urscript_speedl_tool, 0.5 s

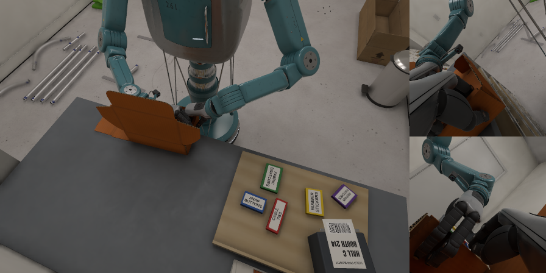R -73 654 434, 60 70 -39, 64 -71 -30, 0, tips 14 49 120, 20 51 124, 6 51 125. L -54 702 488, -11 99 -4, 94 10 -32, 3, tips 17 -38 124, 22 -56 125, 4 -56 125. Base. Camera 1499, -2 85 53, 100 3 0

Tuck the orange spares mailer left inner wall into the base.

speedl(in_tool([-0.004, 0.031, -0.046, 0.35, 0.03, -0.03]), a=5) # right
rq_move(180) # right
set_thumb([-0.008, -0.106, 0.044]) # right
set_index([0.005, 0.081, 0.029]) # right
set_middle([0.000, 0.063, 0.016]) # right
speedl(in_tool([0.000, 0.000, 0.000, 0.00, 0.00, 0.00]), a=5) # left
rq_move(255) # left
set_thumb([0.000, 0.000, 0.000]) # left
set_index([0.000, 0.000, 0.000]) # left
set_middle([0.000, 0.000, 0.000]) # left
set_base([0.000, 0.000, 0.000])
